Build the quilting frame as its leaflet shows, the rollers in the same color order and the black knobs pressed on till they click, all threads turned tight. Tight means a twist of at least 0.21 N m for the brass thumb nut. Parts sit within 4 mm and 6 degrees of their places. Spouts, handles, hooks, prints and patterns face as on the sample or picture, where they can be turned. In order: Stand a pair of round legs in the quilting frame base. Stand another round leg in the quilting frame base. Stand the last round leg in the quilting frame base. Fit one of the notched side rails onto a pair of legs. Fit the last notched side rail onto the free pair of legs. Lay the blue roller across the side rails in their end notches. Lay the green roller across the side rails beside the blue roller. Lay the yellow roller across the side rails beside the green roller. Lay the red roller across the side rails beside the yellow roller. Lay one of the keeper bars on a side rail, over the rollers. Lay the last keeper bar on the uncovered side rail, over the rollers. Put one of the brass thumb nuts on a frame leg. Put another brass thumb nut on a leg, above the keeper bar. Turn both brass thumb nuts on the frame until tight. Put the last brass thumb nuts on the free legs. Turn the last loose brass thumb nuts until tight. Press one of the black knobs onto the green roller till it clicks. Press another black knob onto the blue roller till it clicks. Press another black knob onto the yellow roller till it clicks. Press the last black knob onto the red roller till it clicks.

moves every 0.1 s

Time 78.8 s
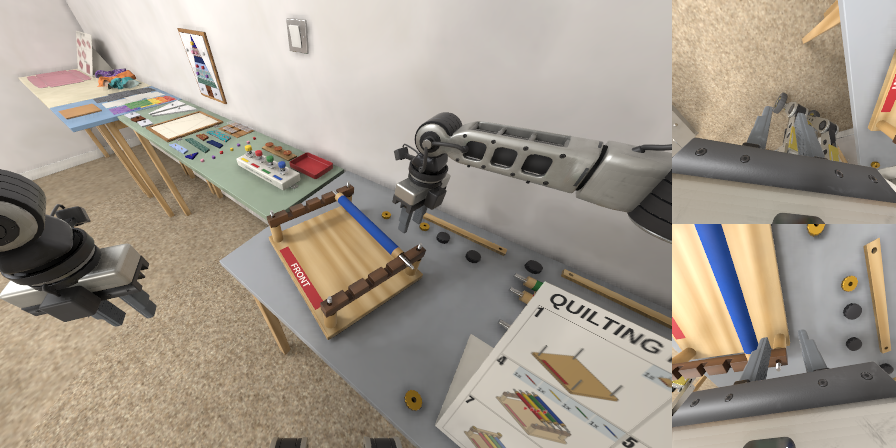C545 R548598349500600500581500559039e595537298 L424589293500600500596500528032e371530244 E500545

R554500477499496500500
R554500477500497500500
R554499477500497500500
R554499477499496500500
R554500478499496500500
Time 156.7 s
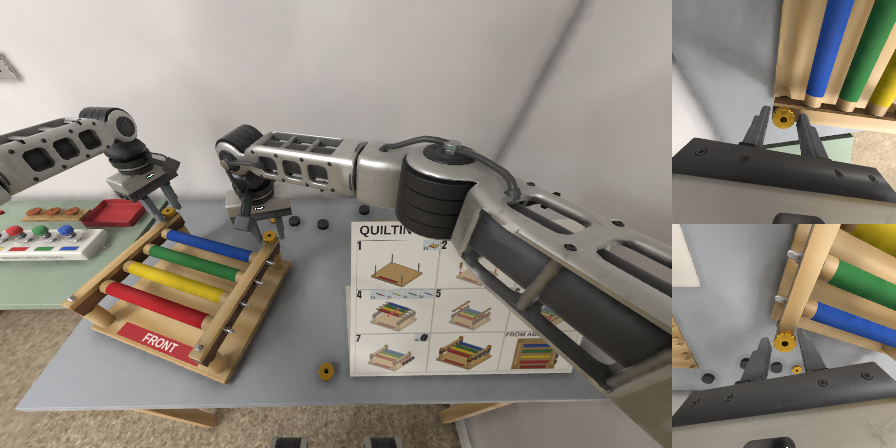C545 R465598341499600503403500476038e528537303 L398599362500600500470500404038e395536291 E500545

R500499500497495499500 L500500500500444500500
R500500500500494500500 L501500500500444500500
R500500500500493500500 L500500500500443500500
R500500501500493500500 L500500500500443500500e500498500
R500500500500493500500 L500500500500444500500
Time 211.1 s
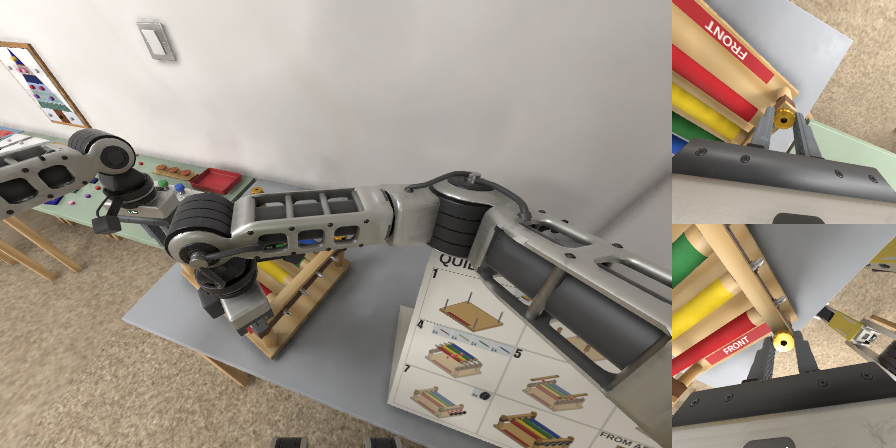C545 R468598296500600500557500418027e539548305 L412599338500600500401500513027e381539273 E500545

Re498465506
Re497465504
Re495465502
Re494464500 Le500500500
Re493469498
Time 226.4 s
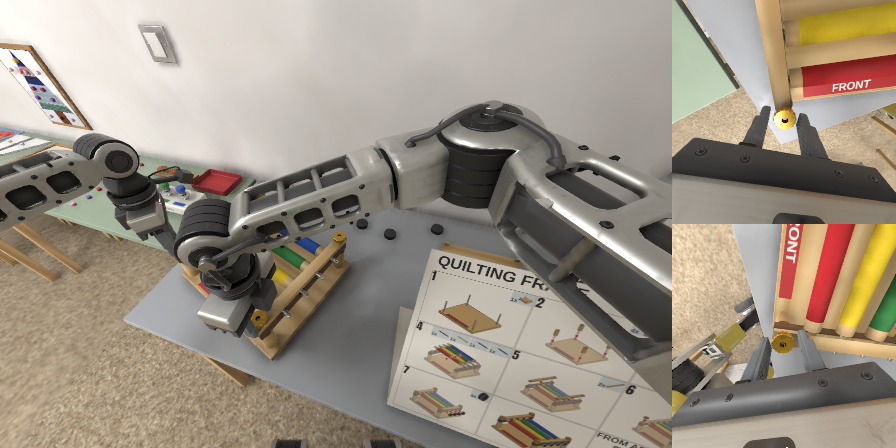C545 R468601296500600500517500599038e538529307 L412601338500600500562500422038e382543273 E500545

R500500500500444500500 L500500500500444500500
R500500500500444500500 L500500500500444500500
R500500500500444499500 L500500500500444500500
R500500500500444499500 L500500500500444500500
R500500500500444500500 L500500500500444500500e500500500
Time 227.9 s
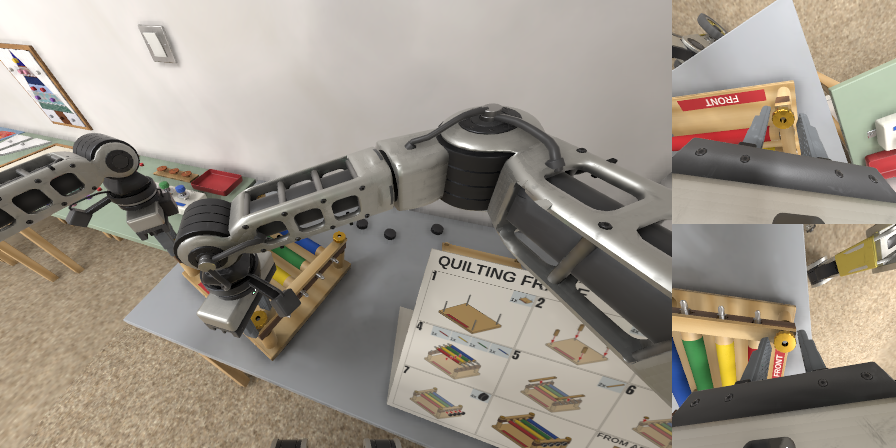C545 R468601296500600500482500402038e538530307 L412601338500600500439500579038e383547272 E500545

R500500500500467500500 L500500500500467500500e500499500
R500500500500488500500 L500500500500488500500
hold
L500500500500500500500
hold
R500500500500504500462 L500500500500504500462
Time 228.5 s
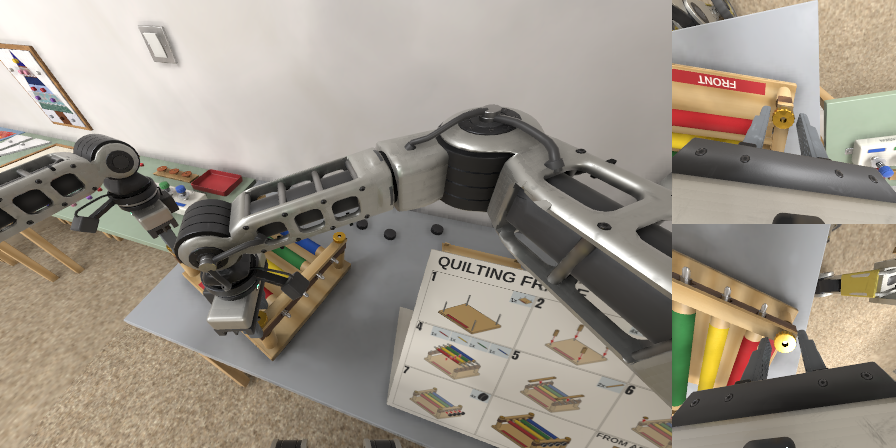C545 R468601296500600500502500400038e538530307 L412601338500600499425500566038e383547272 E500545

R500500500500523500500 L500500500500523500500
R500500501500544500500 L500500500500544500500
R500500501500555500500 L499500501500554500500
R500500501500557500500 L499500501501556500500
R500500501500556500500 L499500501501556500500
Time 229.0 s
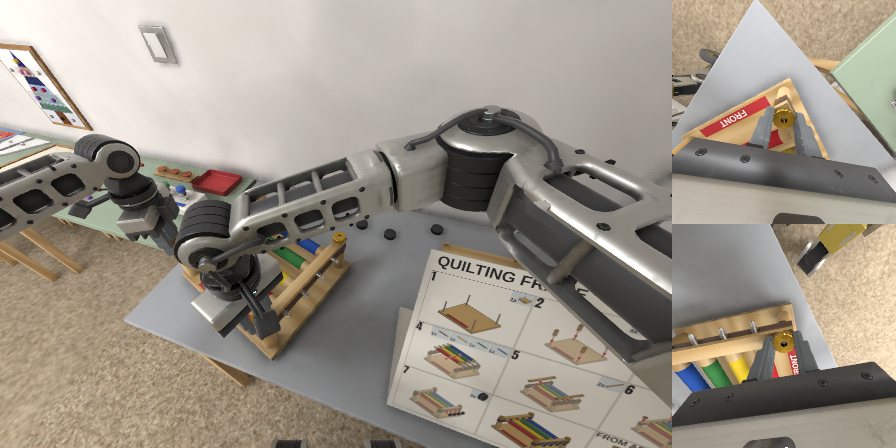C545 R468601296500600500433500426027e538530307 L412601338500600500490500599028e382547272 E500545

R500500501500556500500 L499500501500556500500e499495501
R500500501500557500500 L499500501500556500500
R500500501500557500500 L499500501500556500500
R500500501500556500500 L499500501500556500500
R500500501500556500500 L499500501500556500500
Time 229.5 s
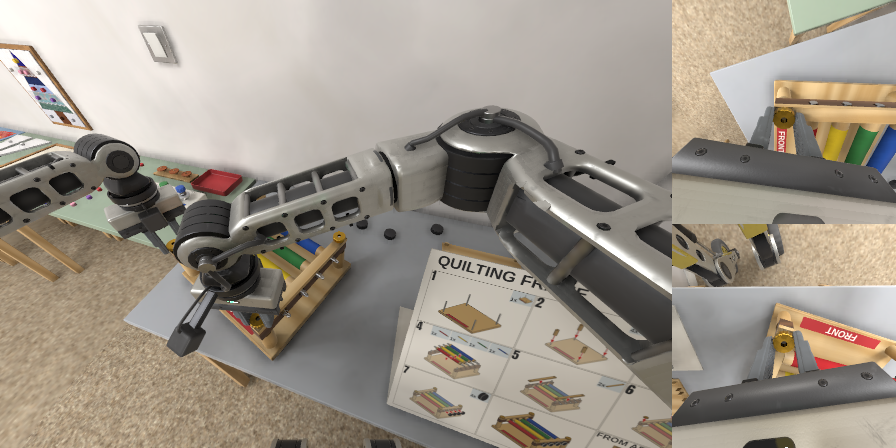C545 R468601296500600500402500521027e538530307 L412601338500600499581500559028e382545273 E500545

R500500501500556500500e499497500 L499500501500556500500
R500500501500556500500 L499500501500556500500
R500500501500557500500 L499500501500556499500
R500500501500557500500 L500500501500556499500e499495500
R500500501500556500500 L500500501500556500500
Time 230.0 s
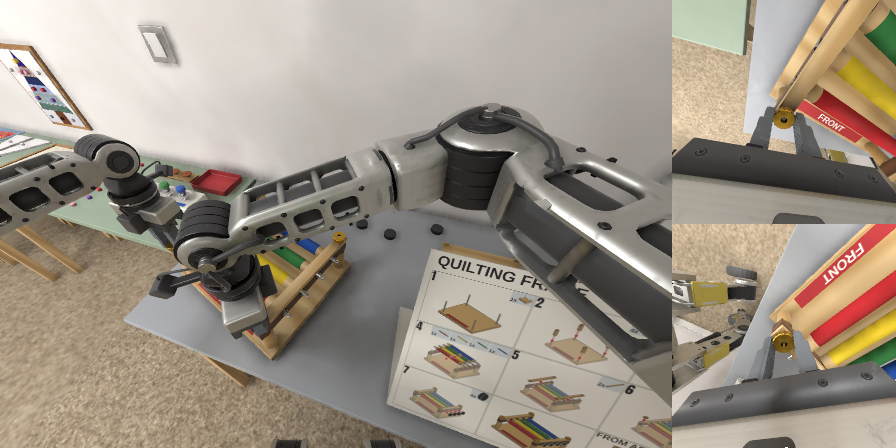C545 R468601296500600500469500595027e538530307 L412601338500600499592500460028e382544273 E500545

R500500501500556500500 L499500501500556500500
R500500501500557500500 L499500501500556500500
R500500501500557500500 L499500501500556500500
R500500501500556500500 L499500501500556499500
R500500501500556500500 L500500501500556499500
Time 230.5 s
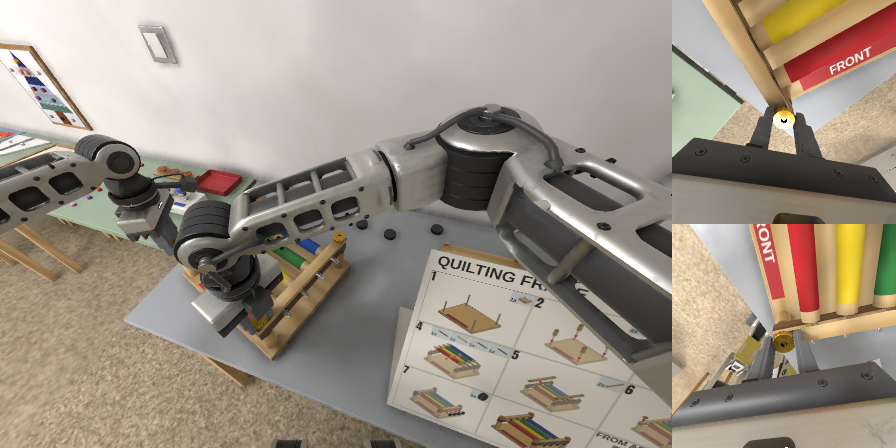C545 R468601296500600500567500574027e537530307 L412601338500600500511500401028e382544273 E500545

R500500501500556500500 L499500501500556500500e499495500
R500500501500557500500 L499500501500556500500
R500500501500557500500 L499500501501556500500
R500500501500556500500 L499500501501556500500
R500500501500556500500e500497500 L500500501501556500500
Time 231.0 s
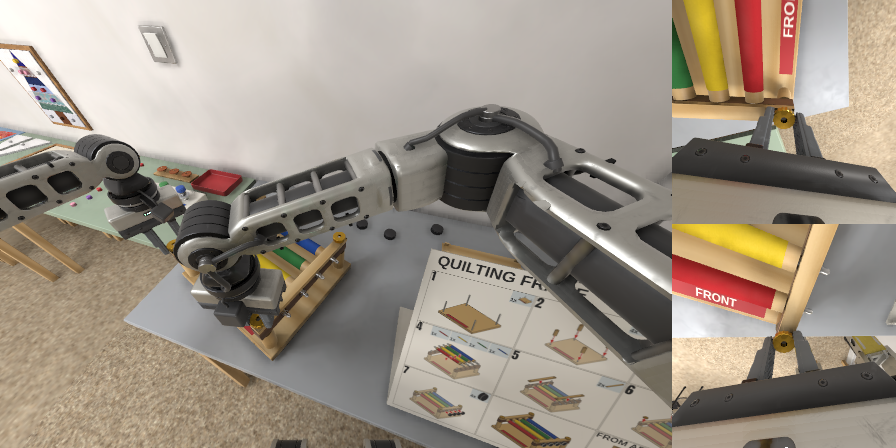C545 R468601296500600500598500479027e538530307 L412601338500600499420500440028e382542273 E500545

R500500501500557500500 L500500501500556500500
R500500501500557500500 L499500501500556500500
R500500501500552500500 L499500501500552500500
R500500501500533500500 L499500501500533499500
L499500501500512499500
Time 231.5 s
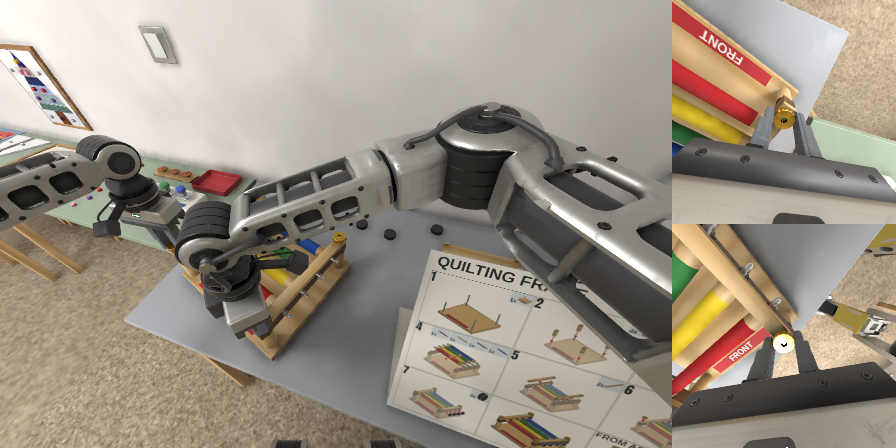C545 R468601296500600500543500410027e537529307 L412601338500600499403500526028e382542273 E500545

hold
L499500501500500500500
L500500500
hold
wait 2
R500500501500476500511 L500500501500476500510
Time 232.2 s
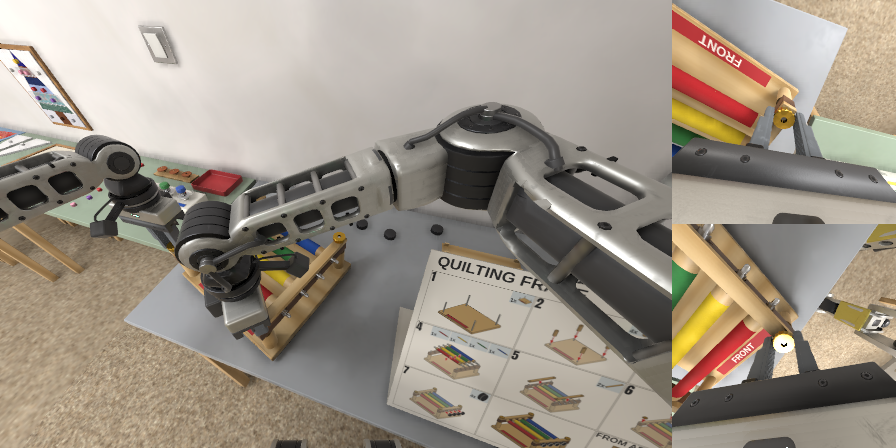C545 R468601296500600500542500409027e537529307 L412601338500600499404500528028e382542273 E500545

R500500501500452500500 L500500501500452500500
R500500500500443500500 L499500501500443500500
R500500500500442500500 L500500500500442500500
R500500499500442500500 L500500499500442500500
R500500500500442500500 L500500500500442500500e500498501
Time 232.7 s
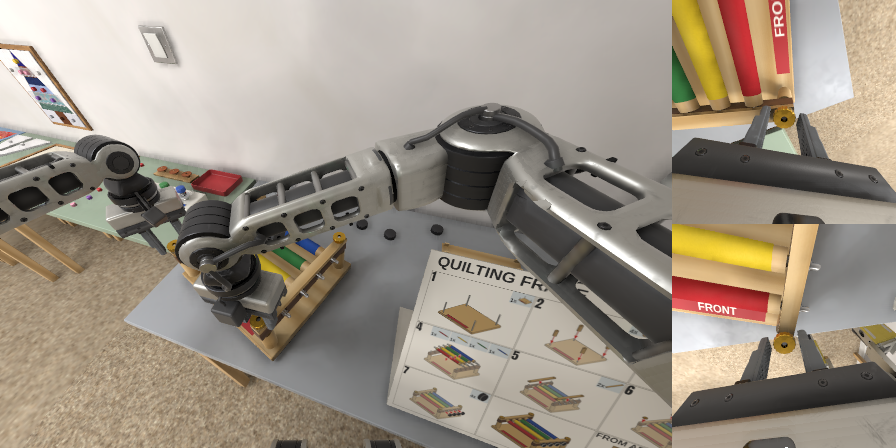C545 R468601296500600500599500485038e538530307 L412601338500600500424500435038e382544273 E500545

R500500500500442500500 L500500500500442501500
R500500500500443500500 L500500500500442500500
R500500499500443500500 L501501499500443500500
R500500499500442500500 L500500500500442500500
R500500500500442500500 L500500500500442500500
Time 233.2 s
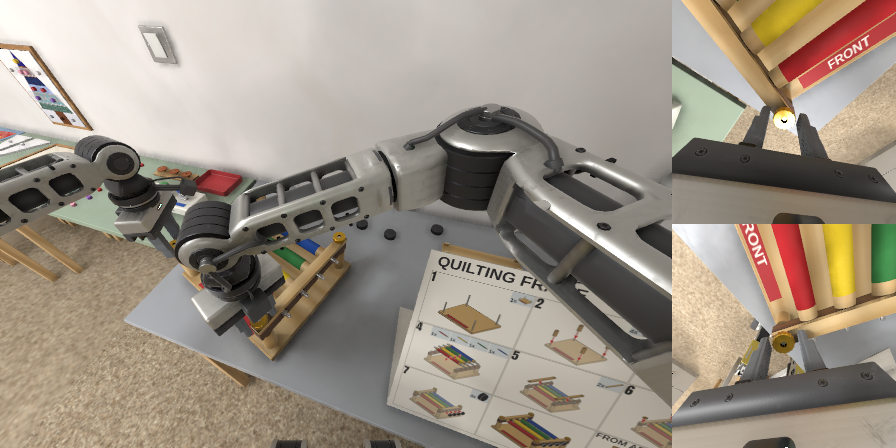C545 R468601296500600500560500580038e538530307 L412601338500600500521500402038e382544272 E500545

R500500500500442500500 L500500500499442500500
R500500500500442500500 L500500500499443500500
R500500500500443500500 L500500500500443500500e500500500
R500500500500443500500 L500500500500442500500
R500500500500442500500 L500500500500442500500
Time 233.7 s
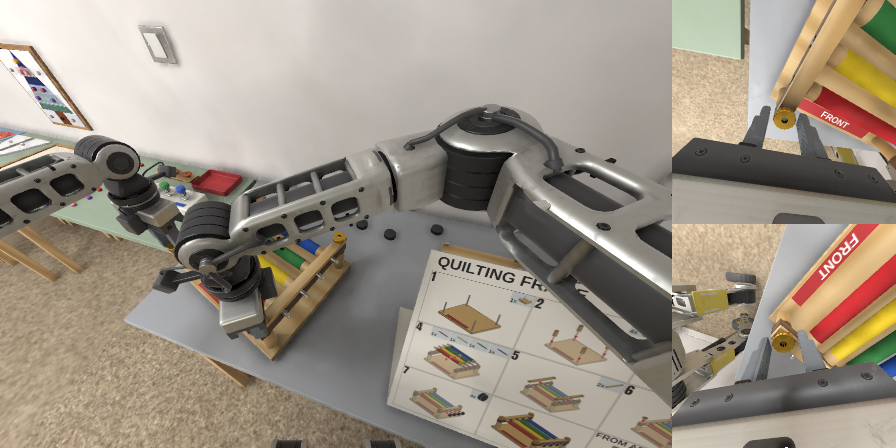C545 R468601296500600500459500591038e538530307 L412601338500600500596500472038e382545272 E500545

R500500500500442500500 L500501500500442500500
R500500500500442500500 L500500500500442500500
R500500500500443500500 L500500500500443500500e500500500
R500500500500443500500 L500500500500443500500
R500500500500442499500 L500499500500442500500
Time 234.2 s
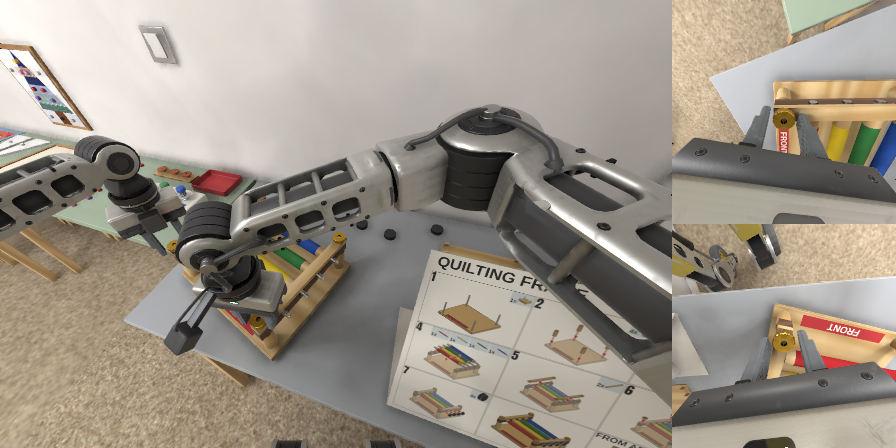C545 R468601296500600500400500508038e538530307 L412602338500600500570500571038e382547272 E500545

R500500500500442499500 L500500500500442500500
R500500500500442500500 L500500500500442500500
R500500501500446500500 L500500500500446500500
R500500500500466500500 L501500500500466500500
L500500500
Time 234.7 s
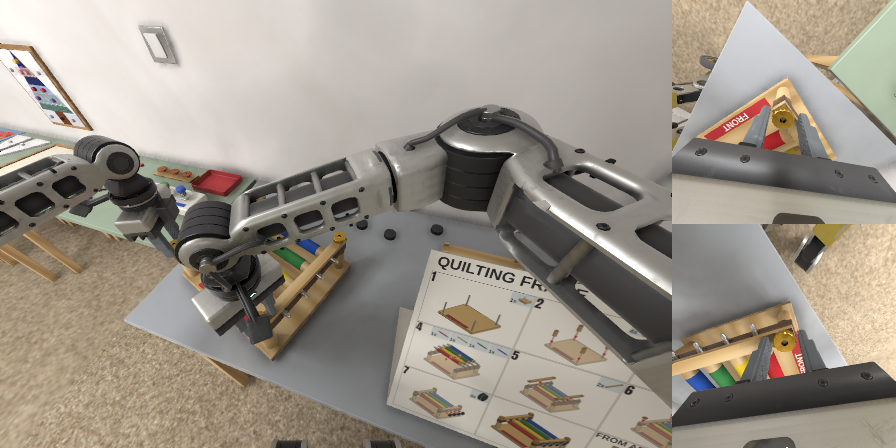C545 R468601296500600500435500424038e538530307 L412601338500600500485500599038e383549272 E500545

hold
hold
R500500500500523500462 L500500500500524500462e499495501
R500500500500546500500 L500500500500547500500
R500500501500556500500 L500500501500556500500
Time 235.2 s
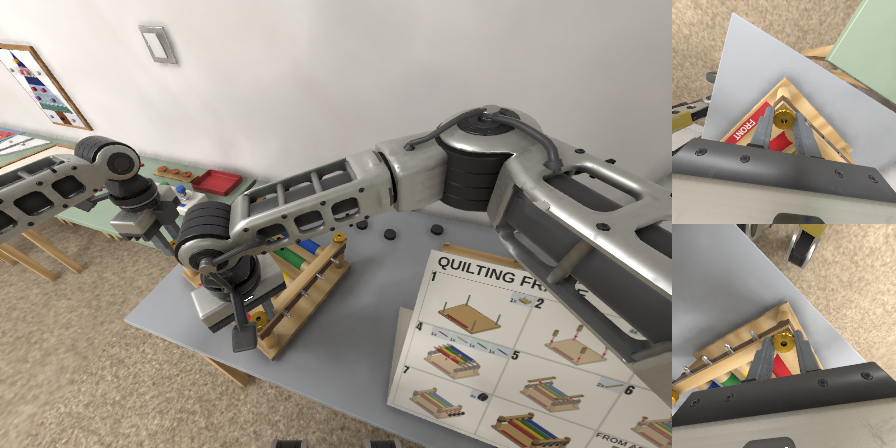C545 R468601296500600500414500448029e538530307 L412602338500600500517500599027e383547272 E500545

R500500501500557500500 L500500501500557500500
R500500501500556500500 L500500501500557500500
R500500501500556500500 L500500500500557500500
R500500501500557500500 L500500500500557500500
R500500501500557500500 L500500500500557500500e499496500
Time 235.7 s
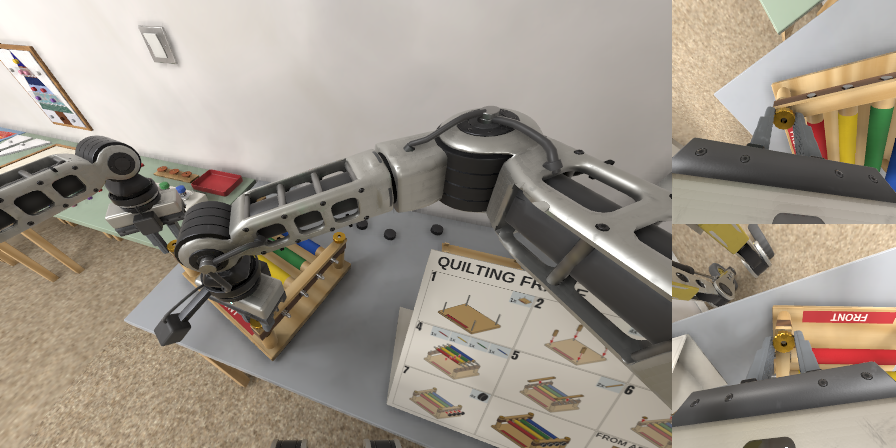C545 R468601296500600500413500549029e538530307 L412602338500600500594500533027e383547272 E500545

R500500501500556500500 L500500500500557500500
R500500501500552500500 L500500500500553500500
R500500501500533500500 L500500500500534500500
R500500501500512500500
R500500501500502500500
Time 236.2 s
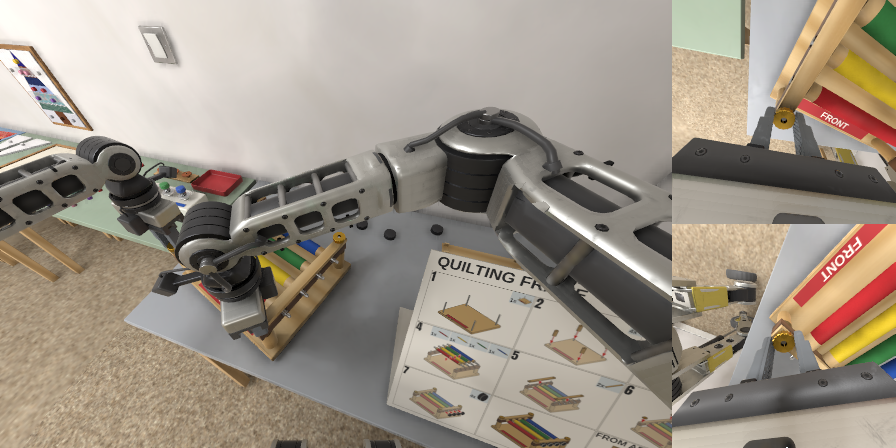C545 R468601296500600500465500594029e538530307 L412602338500600500593500463027e382546272 E500545

hold
R500500501500502500500 L499499500500502499500
R500500501500512500500 L499499500500513499500
R500500501500523500500 L499500500500524500500
R500500501500529500500 L499500501500529500500
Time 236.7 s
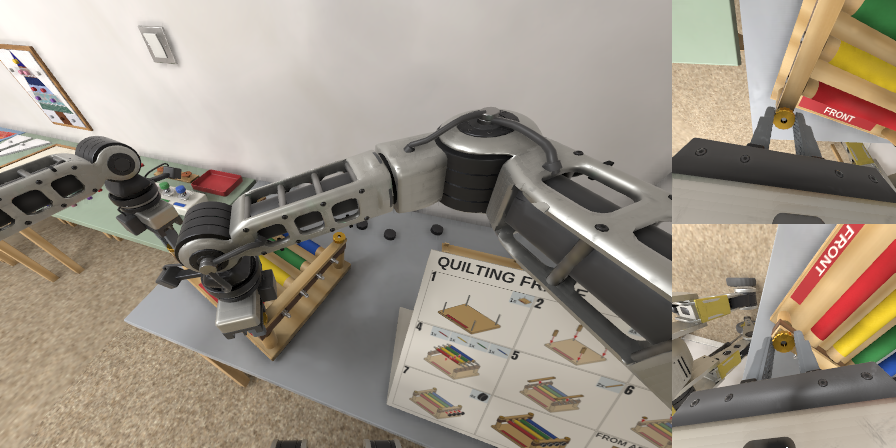C545 R468601296500600500483500599029e538531307 L412602338500600500584500446027e382546272 E500545

R500500501500529500500 L499500501500528500500
R500500501500522500500 L499500500500521500500
R500500501500514500500 L499500500500515500500e499496500
R499500501500511500500 L499500500500511500500
R499500501500511500500 L499500500500510500500
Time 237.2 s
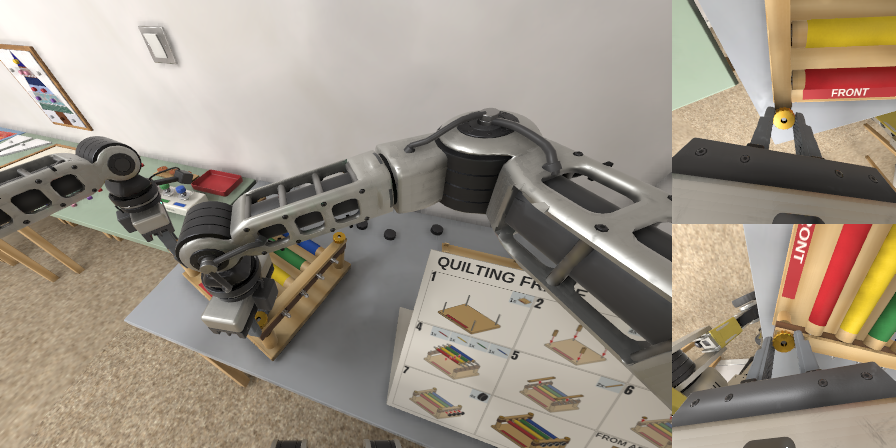C545 R468602296500600499519500598028e538531307 L412602338500600500560500420027e382545273 E500545

R500500500500497500500 L500500500500497500500
hold
hold
hold
hold
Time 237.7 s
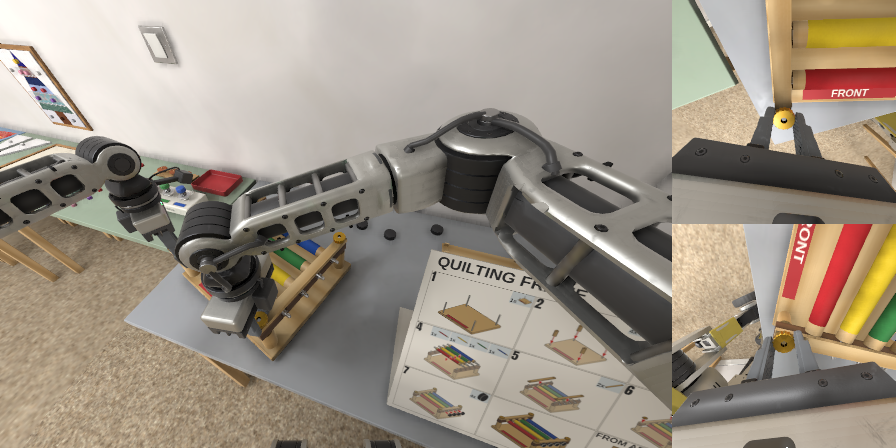C545 R468602296500600499517501599028e538531307 L412602338500600500562500422027e382545272 E500545

R500500500500504500500 L500500500500505500500
R500500500500508500500 L500500500500509500500
R500500500500506500500 L500500500500507500500
hold
hold
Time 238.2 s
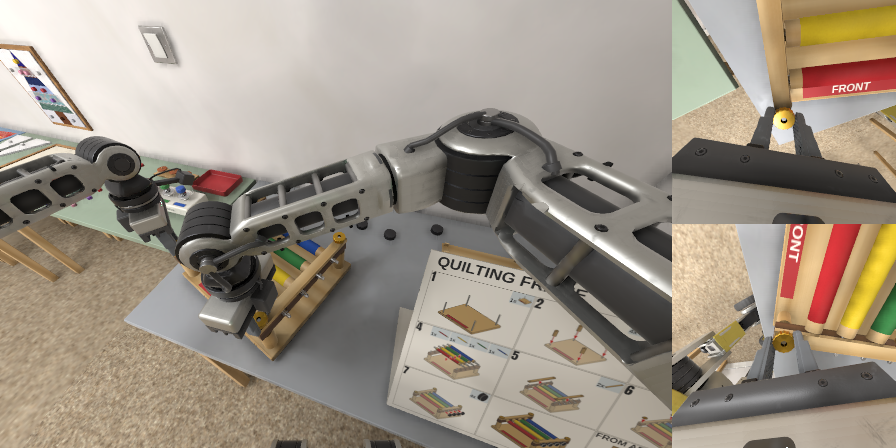C545 R468602296500600500525500597027e538531307 L412602338500600500555500417027e382545272 E500545

R500500500500512500500 L500500500500512500500
R500500500500523500500 L500500500500524500500
R500500500500528500500 L500500500500529500500
R500500500500528500500 L500500500500528500500
R500500500500493500500 L500500500500493500500
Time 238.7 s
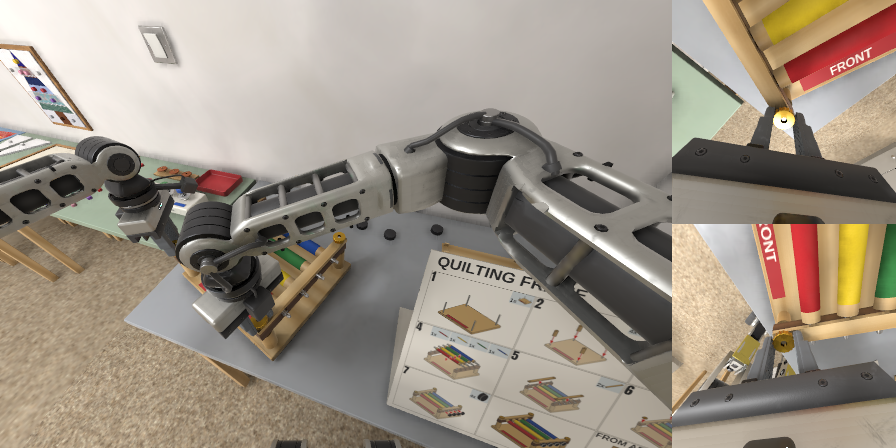C545 R468602296500600500557500582027e538531307 L412602338500600500522500403027e382545272 E500545

hold
hold
hold
hold
R500500500500504500500 L500500500500503500500
R500500500500508500500 L500500500500508500500
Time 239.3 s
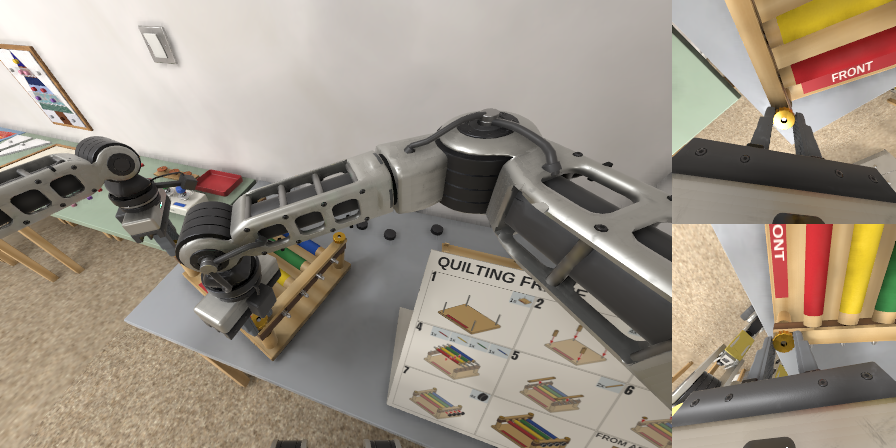C545 R468602296500600500547500588027e538531307 L412602338500600500534500406027e382545272 E500545

R500500500500507500500 L500500500500508500500
hold
hold
R500500500500502500525 L500500500500502500511
hold
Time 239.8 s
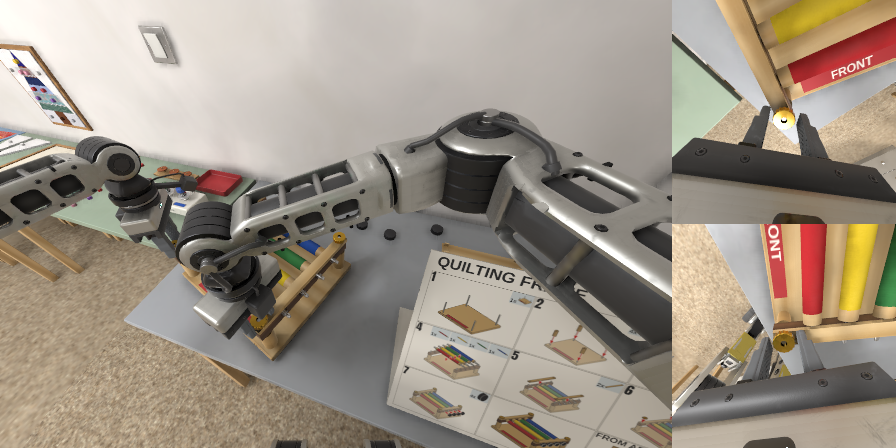C545 R468602296500600500550500586050e538531307 L412602338500600500529500404038e382545272 E500545

hold
hold
R500497501 L500499500
R502485502501499500500 L500493500
R506473506502495500500 L500487500
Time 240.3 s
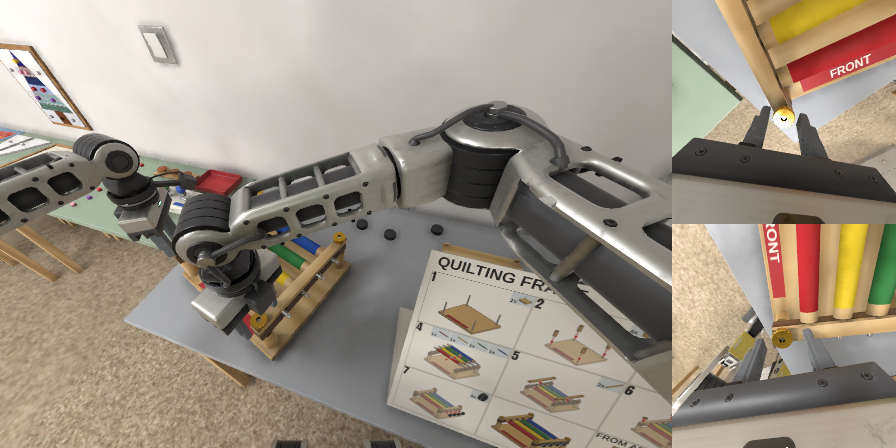C545 R469597296500600501550500587052e539529307 L412600338500600500529500404038e382545272 E500545

R519474521506484499500 L500485500
R533483536510474498500 L500488500
R541492544512468496500 L500493500
R543497546512466494500
R542499547513466492500
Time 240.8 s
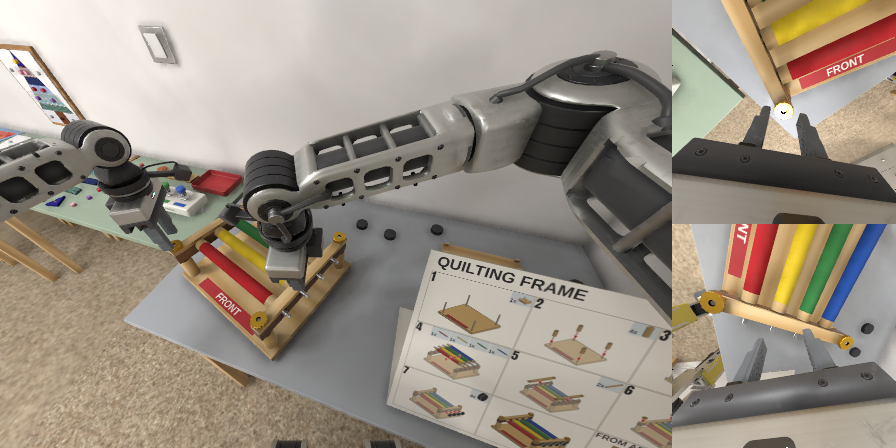C545 R488591317501598520499480598052e555521309 L412596338500600500529500404038e382543272 E500545

R542499547513466491500
R543499546512467489500
R543499546512467487500
R543498547513468486500
R543498546513469485500
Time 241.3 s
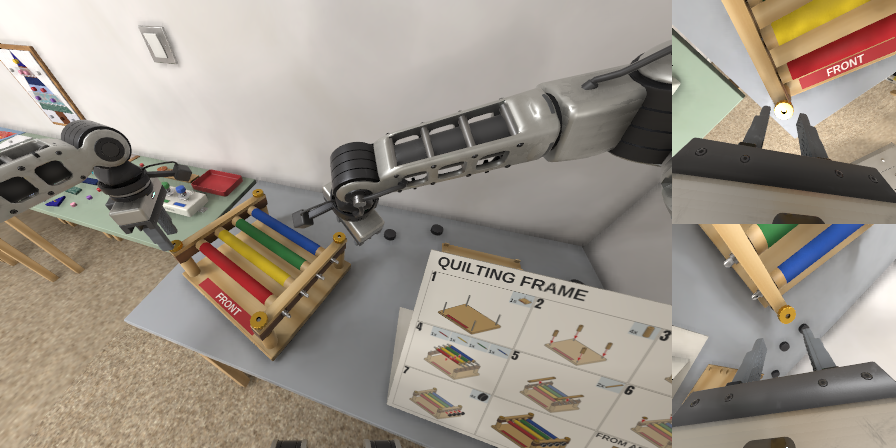C545 R512590342503590544439467572052e575516306 L412596338500600500529500404038e382543272 E500545

R543498546512469483500e525490490
R542499546512470481500
R542498546512472480500
R542501545512473479500
R538513541511476480500e516513496
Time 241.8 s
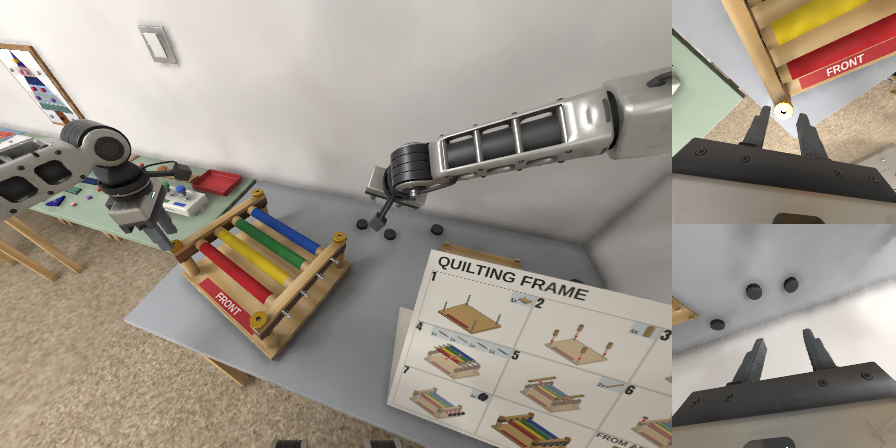C545 R535590366504576564403486522052e587513301 L412595338500600500529500404038e382543272 E500545

R532528534510480482500e509524501
R520545521506488488500e503535504
R508553509503494495500e499545505
R501549502e496541503 Le500500500
R499537499500500500500e493529503
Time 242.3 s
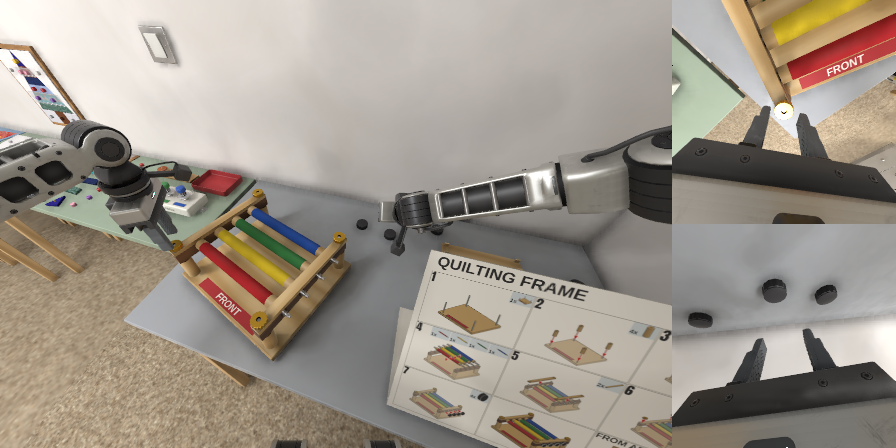C545 R542613374504571571400500505052e589531302 L412596338500600500529500404038e382543272 E500545

R498520499e496516501
R499507499e499506500
hold
hold
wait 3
R499499500
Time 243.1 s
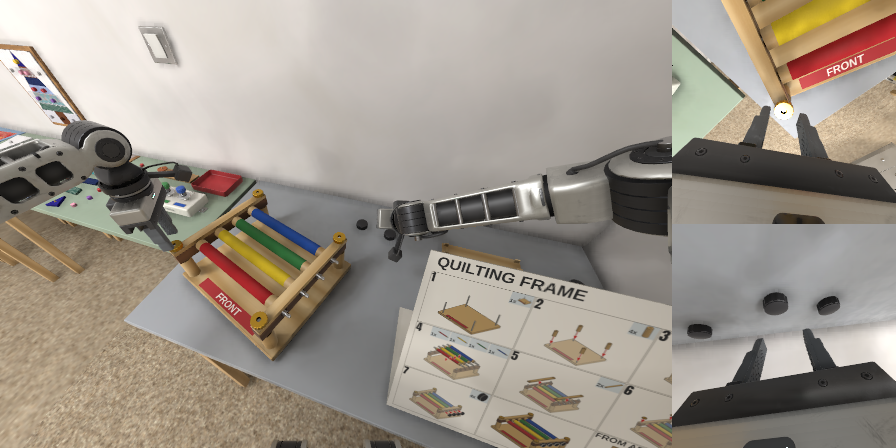C545 R542617374504571570400500506052e588535302 L412596338500600500529500404038e382543272 E500545

hold
hold
hold
R501515500
R502529500
R502531499
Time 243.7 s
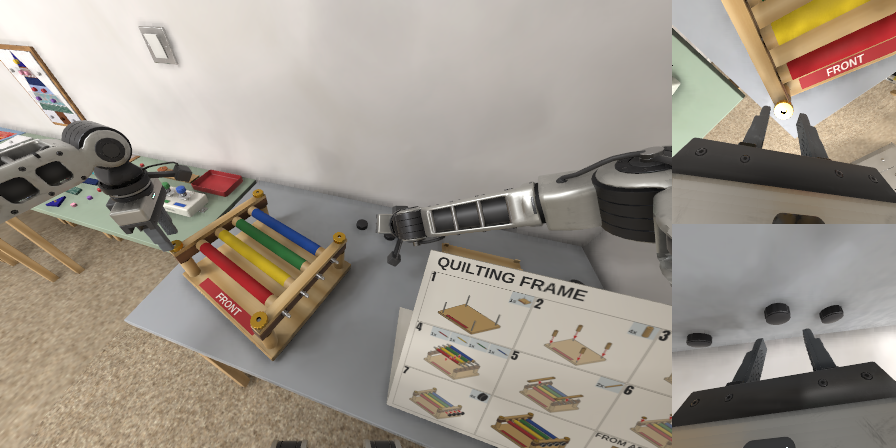C545 R542623374504571570400500506052e586539302 L412596338500600500529500404038e382543272 E500545

R501523499501501500500
R500513499
R499504500500500500500
hold
hold
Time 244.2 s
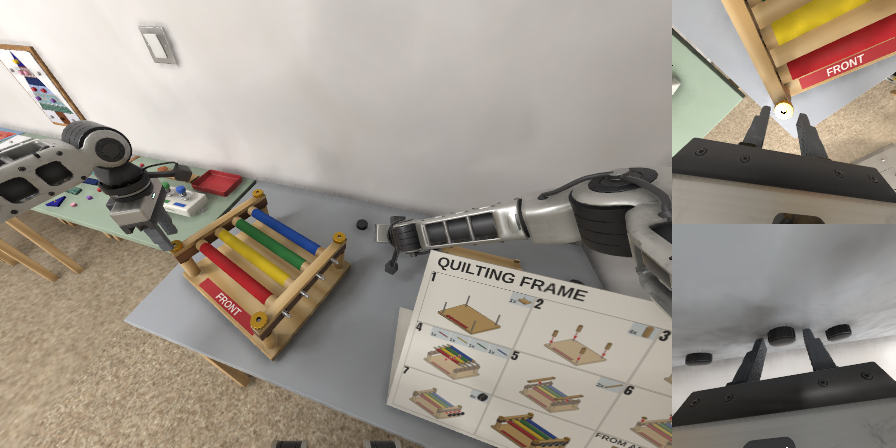C545 R543629374505571571400500506052e584544302 L412596338500600500529500404038e382543272 E500545

R501500500500500500460
R501500500500500500460
R500500500500500500460
R500500500500500500490
R500498500500500500490
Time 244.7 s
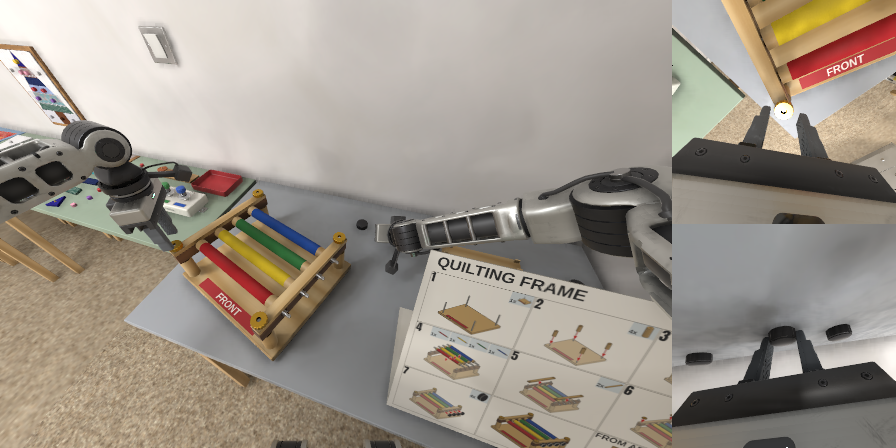C545 R543629374505571571400500506033e585544302 L412596338500600500529500404038e382543272 E500545

R500486499499500500490 L500497500
R501472498497500500500 L500495500
R503460493490500500500 L500493500
R506453487483501501500e516458495 L500492500e500500500
R507450483478501501500e516459492 L500490500e499496500
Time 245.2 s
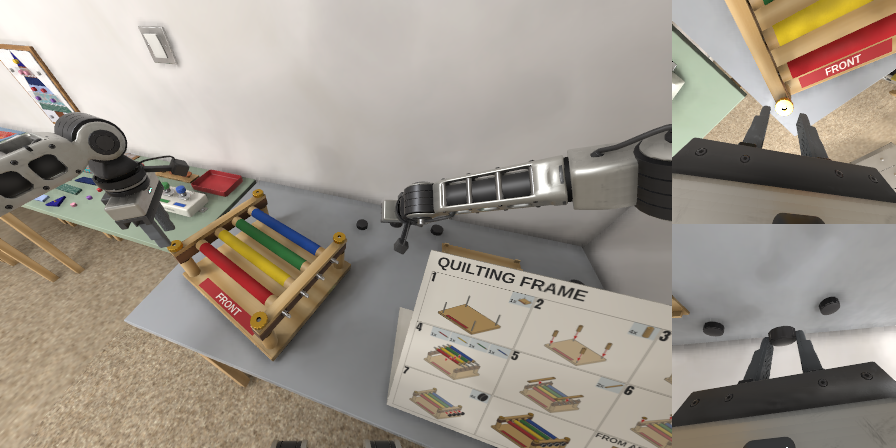C545 R544610370504582557400500507033e590530301 L412593338500600500529500404038e382543273 E500545

R507450480476500501500 L501490500e499495500
R506448480476499501500 L500490500e500495502
R506448480476500502500 L500491500
R506449480476500502500 L500492500
R506450480477500501500 L500492500
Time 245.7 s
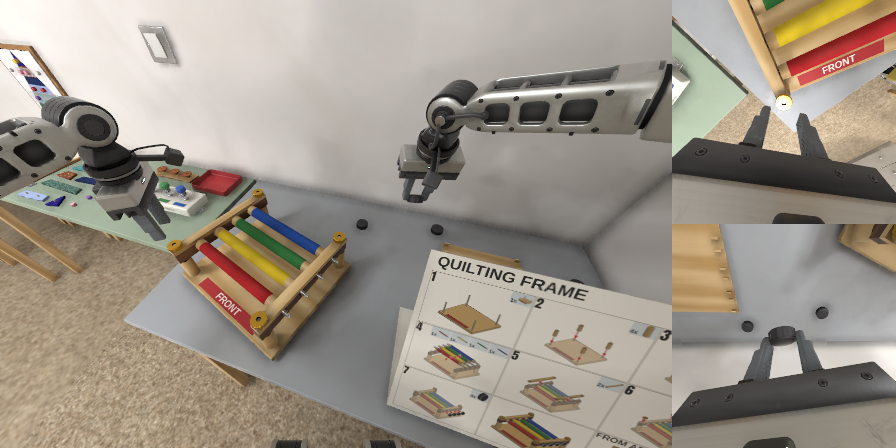C545 R548582359501598518400500507033e594513297 L412587338500600500529500404038e381540273 E500545

R504458483481500501500 L500494500
R503468488485500501500 L500495500
R502483494
R501494498497500500500
hold
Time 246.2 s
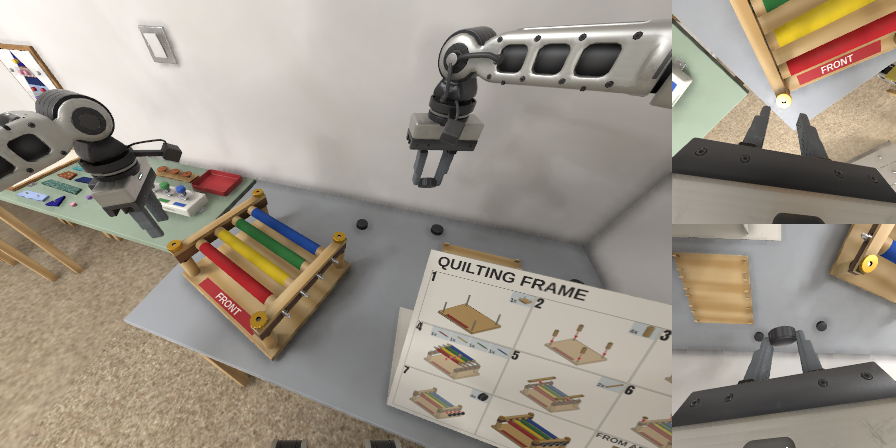C545 R549571355500600500400500507033e592509297 L412585338500600500529500404038e381540273 E500545

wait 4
R501501501
hold
hold
hold
B499500496
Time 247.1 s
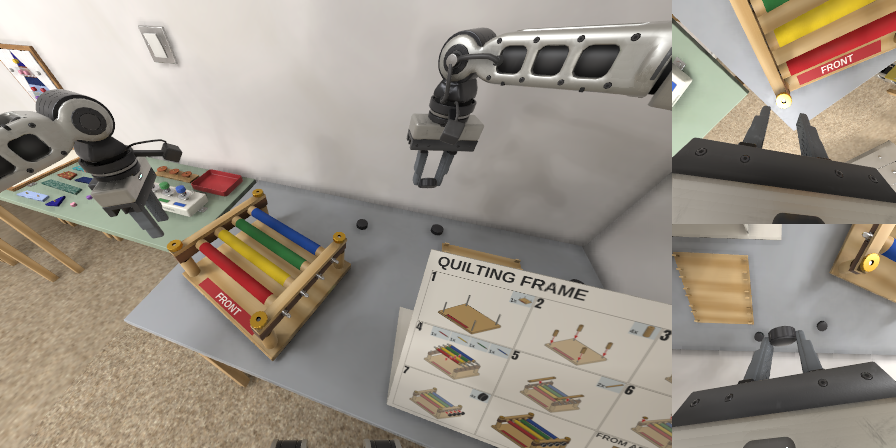C545 R549571355500600500400500507033e592509297 L412586338500600500529500404038e381540273 E500545

B494500483
B488500466
R502499498 L502499500 B483501450
B479501440
R501500500 B478501436
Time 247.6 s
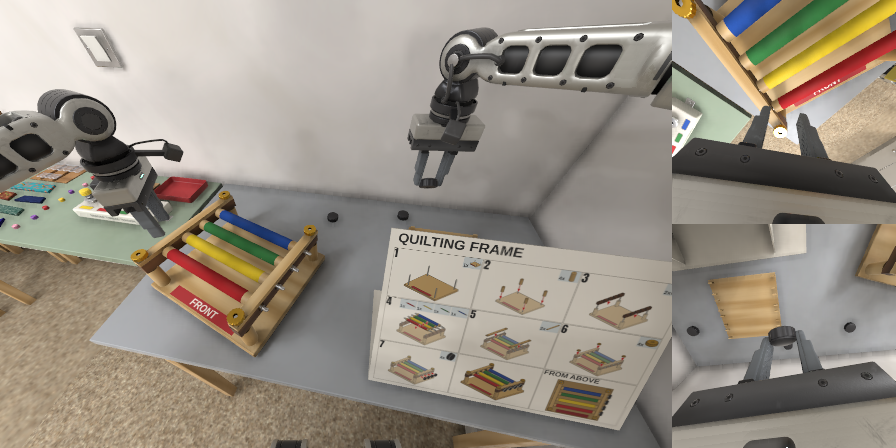C545 R550571355500600500400500507033e590509300 L413586338500600500528500404038e380540272 E500545

B479501438
B481501446
B486501459
B492501475
R498500501
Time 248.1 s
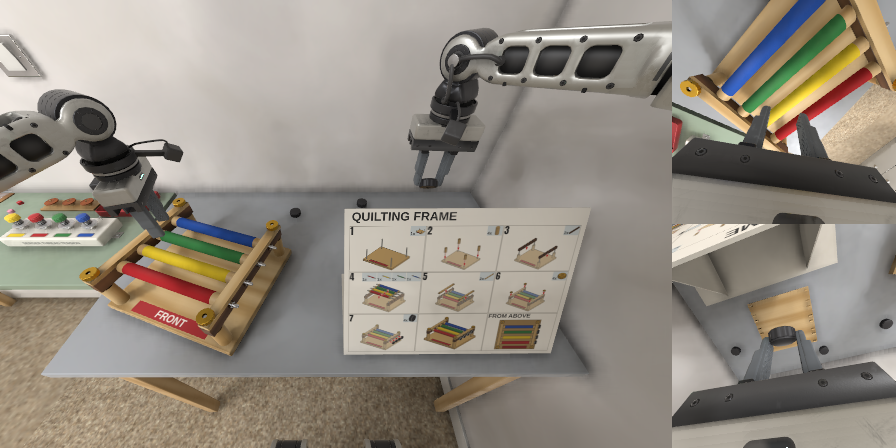C545 R550571355500600500400500507033e592509298 L413585338500600500529500404038e381540273 E500545

L498501500
hold
R500500500
hold
hold
R491490500501505502500 L496501502500502500503
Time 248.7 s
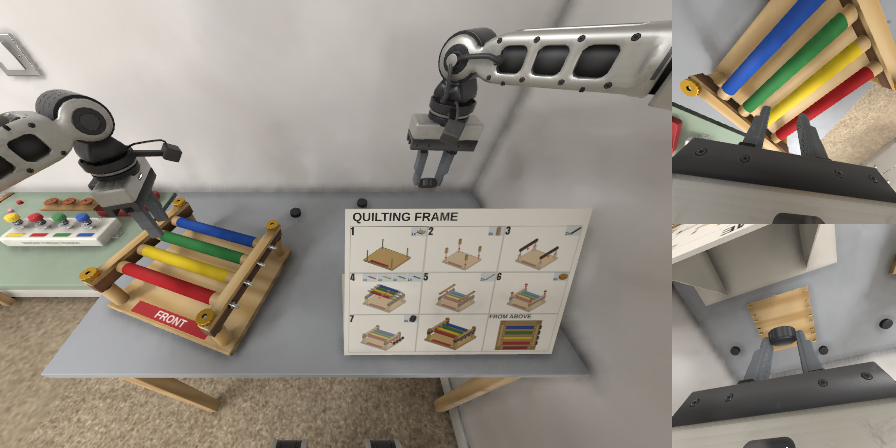C545 R549571355500600500400500507033e592509297 L412586338500600500529500404038e381540273 E500545

R480482500503512505500 L492502504500505500500
R463485501505522510500 L489504507500507500500
R450495501505530514500 L487505508500508500500
R444499500504533517500 L485505510500509500500
R443499497502533519500e492497503 L482505511500510500500
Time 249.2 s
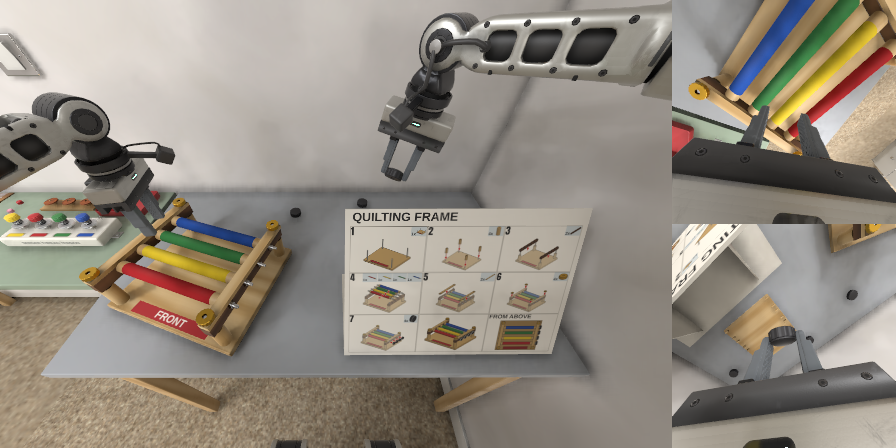C545 R529566356483598511414479547033e589507298 L406588341500600500516500401041e382540274 E500545

R443499492500533520500 L481505512500512500500
R443499488499532520500 L481506512500512500500
R444498482498532521500 L480506512501512500500
R446498476497531522500 L480506512501512500500
R452498472496527520500e486483499 L482505511500511501500
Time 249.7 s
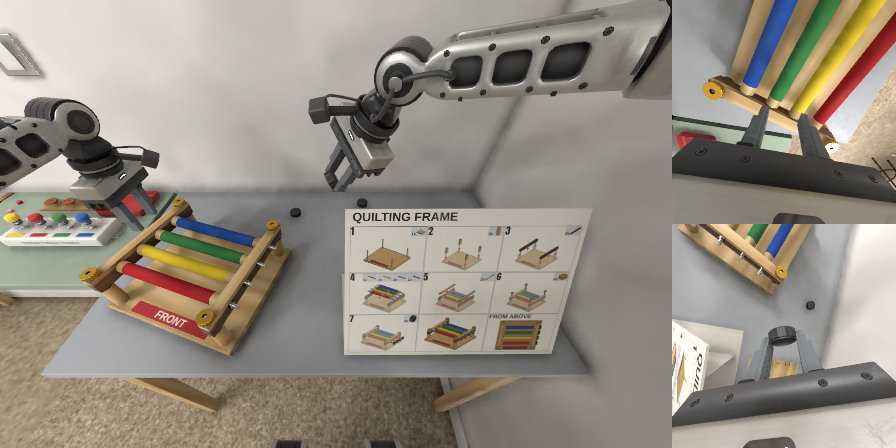C545 R498565348459587528467458584033e583504299 L396591348501600500494500400041e384541277 E500545

R457498471496523518500 L484505510500510501500
R460499471495521518500 L484506510500510500500
R460502470493520519500e485507507 L484508509500510500500
R462508472492519519500e489532516 L485509509501509500500
R467524477494516517500e488548520 L487513509501508500500
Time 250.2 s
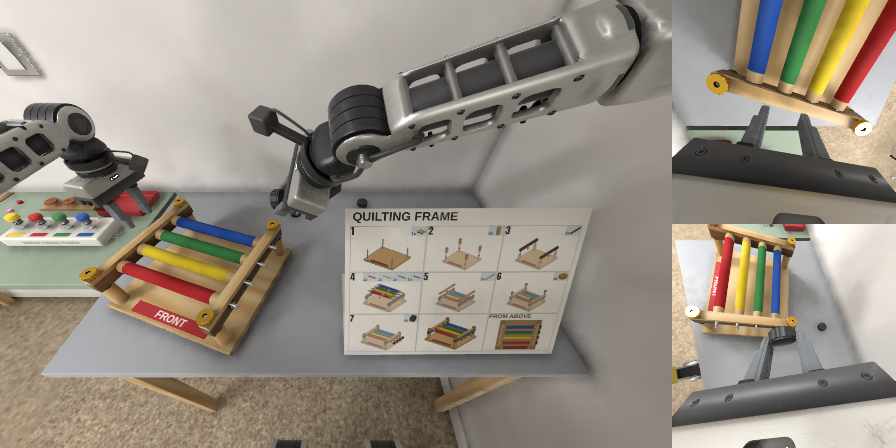C545 R476566332445574538516464592033e574504302 L387594353500600500475500403041e387541281 E500545

R474539482496512514500e486552517 L488518507500507501500
R485551489497507508500e489553512 L492521505500505501500
R495557497499503503500e494551507 L496520503500503500500
R500559501e496548503 L499517501e503503502
R501557500e497545499 L500515500e502504500
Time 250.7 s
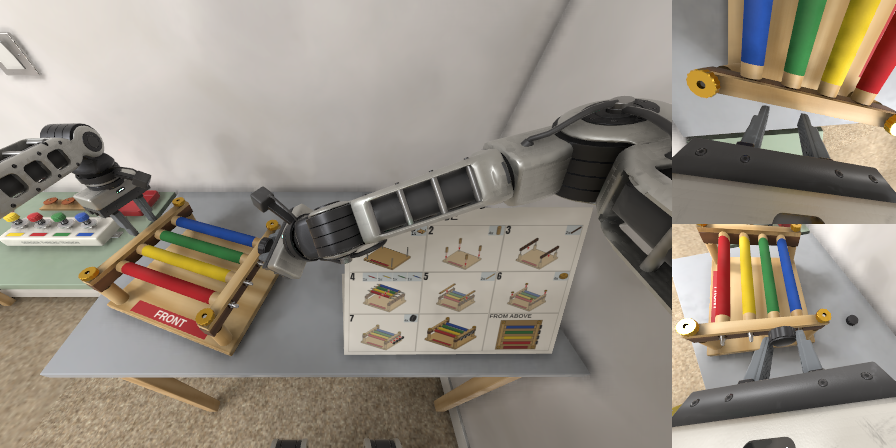C545 R468593327440568542531471591033e569531308 L383604356500600500467500406041e390544284 E500545

R501547500e497537497 L500511500
R500534500e497526497 L500509500
R500518500 L500504500
hold
hold
